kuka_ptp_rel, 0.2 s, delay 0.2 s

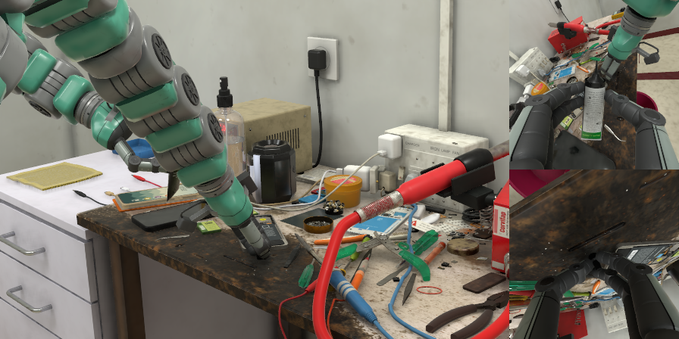R joints -8 17 -17 21 0 5 -24, 769 28 21, 54 -1 -84, 37 90 23, 0, tips 0 -9 145, 12 10 147, -12 4 145. L joints 13 17 11 20 55 23 -65, 743 193 145, 35 -82 -45, -90 -17 -40, 25, tips 0 22 145, 12 -20 146, -12 -21 146. Camera -94 -848 505, 67 69 -28, 70 -71 -4

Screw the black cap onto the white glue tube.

R: GRIP(5.5)
R: SET_thumb({thumb_x 0.0, thumb_y -1.7, thumb_z -0.3})
R: SET_index({index_x 0.0, index_y 2.2, index_z -0.6})
R: SET_middle({middle_x 0.0, middle_y 2.4, middle_z 0.0})
L: GRIP(10.2)
